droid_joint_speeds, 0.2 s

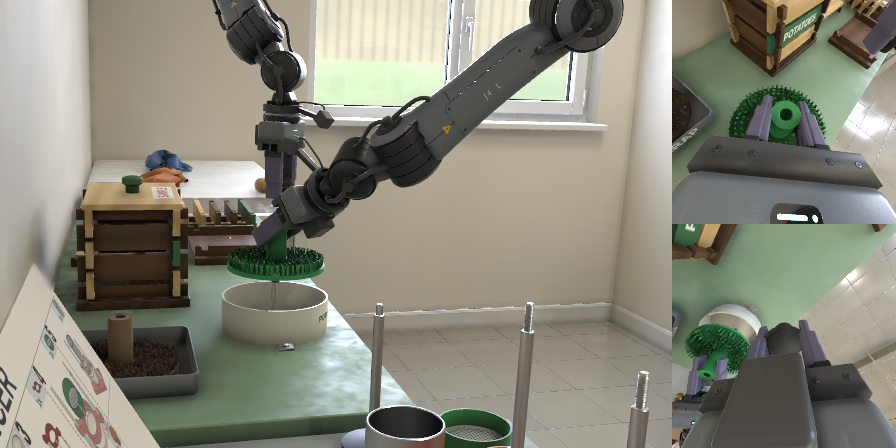R joints 67 35 -141 116 -33 -42 -166, 181 -212 1013, 0 0 -100, -60 -80 0, 42. L joints -34 -6 -9 86 -33 -15 145, 228 -35 972, 45 -67 -59, -83 -55 0, 34. Torso joints 771. Base. Camera 450 1147 1231, -26 -95 -20, -97 26 4

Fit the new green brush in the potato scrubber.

[0.00, 0.00, 0.00, 0.00, 0.00, 0.00, 0.00, 0.66, 0.12, 0.00, 0.01, -0.26, 0.01, 0.13, -0.07, 0.79, 0.000, 0.000, 0.000, 0.00]
